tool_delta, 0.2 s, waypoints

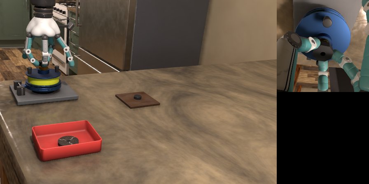R -292 300 1035, 0 100 0, -26 0 -97, 27, tips 0 -21 145, 90 -29 145, 13 17 146, -13 18 146, -89 -29 145. Base. Camera 421, 3 34 94, 100 -10 0

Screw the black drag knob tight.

R500500499500500500486t500514492i500500500m489489492r509489493l499500500 B500500500
